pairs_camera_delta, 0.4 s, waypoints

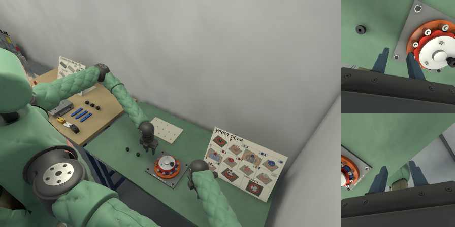R 130 400 1010, 2 74 67, 41 60 -68, 48. L -131 248 1281, 3 74 67, 90 28 -35, 40. Base. Camera 1159, -3 -74 -67

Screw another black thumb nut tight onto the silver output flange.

R: position x=-1 y=+0 z=+0 rotation rx=-0.1 ry=+0.0 rz=+0.0 | L: position x=-86 y=-20 z=+42 rotation rx=-0.2 ry=-15.4 rz=-13.5 | base forward=+0 left=+0 turn_left=+0.0
